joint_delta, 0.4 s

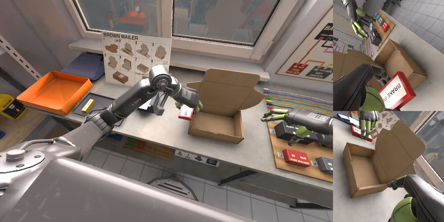R joints 5 68 1 112 92 -64 -29, 423 -325 159, 9 10 -99, 67 73 14, 96, tips 15 -12 123, 23 103 125, 6 106 125, -10 40 66, -21 39 59. L joints 40 23 -40 112 -124 82 143, 447 24 133, 31 0 -95, -3 100 -1, 53, tips 15 -12 124, 24 -80 125, 7 -81 125, -10 -43 56, -22 -42 51. Torso joints 395. Base. Head 16 54. Camera 92 18 594, 56 16 -81, 28 -96 0

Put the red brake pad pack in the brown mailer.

R500500500501500500501500t500500500i500502499m500500500r500500500l499500500 L546353420387393479551485t500488499i500506500m500506499r500500500l501500500 B500500500
